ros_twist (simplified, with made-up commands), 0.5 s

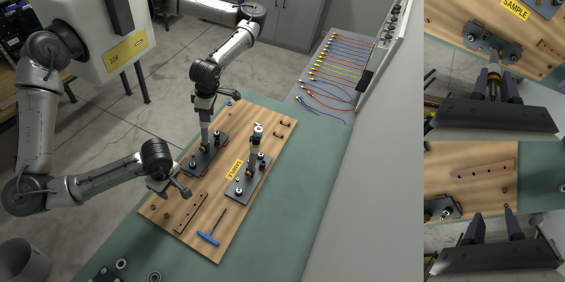R 425 -275 159, 0 1 -100, 0 -100 -1, 40. L 404 2 237, 0 0 -100, 26 -97 0, 27. Base. Camera 754 -534 865, -33 54 -77, 86 51 -1

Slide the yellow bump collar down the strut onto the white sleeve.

right_twist: {linear: {x: 0.000, y: 0.000, z: 0.000}, angular: {x: 0.00, y: 0.00, z: 0.00}}
right_gripper: {position: 0.040}
left_twist: {linear: {x: 0.002, y: -0.003, z: -0.010}, angular: {x: -0.01, y: 0.00, z: 0.00}}
left_gripper: {position: 0.015}
cmd_vel: {linear: {x: 0.000, y: 0.000}, angular: {z: 0.000}}
